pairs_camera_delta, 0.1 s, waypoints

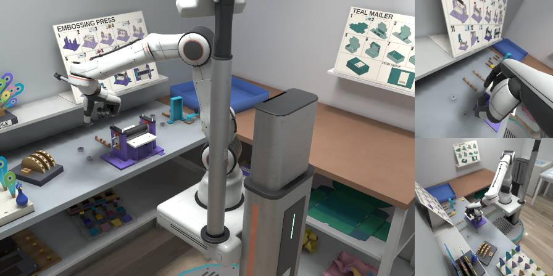R -427 -63 1704, -22 81 55, 42 -43 80, 18, tips 24 39 155, 25 94 157, 9 62 105, -14 57 94, -30 55 84. Base. Camera 889, 2 -89 -46

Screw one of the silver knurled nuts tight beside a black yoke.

position x=-43 y=+64 z=+44 rotation rx=-2.8 ry=-12.7 rz=-16.0 grip=+1 thumb thumb_x=+0 thumb_y=+0 thumb_z=+0 index index_x=+0 index_y=+0 index_z=+0 middle middle_x=+0 middle_y=+0 middle_z=-1 ring ring_x=+0 ring_y=+0 ring_z=+0 little little_x=+0 little_y=+0 little_z=+0 | base forward=+0 left=-1 turn_left=+0.0
